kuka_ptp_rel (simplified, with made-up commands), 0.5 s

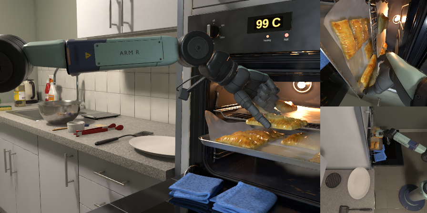R joints 47 44 16 42 -14 37 -58, 632 -552 198, 8 -74 -67, 99 10 0, 62, tips 16 -6 124, 15 98 125, 6 45 63, -10 43 56, -22 42 51. Camera -5 -807 307, 72 68 -13, 69 -73 1

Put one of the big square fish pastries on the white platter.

PTP_REL {A1 -0.40, A2 -7.94, A3 -1.34, A4 12.72, A5 -0.46, A6 -4.79, A7 3.52}
GRIP(47.1)
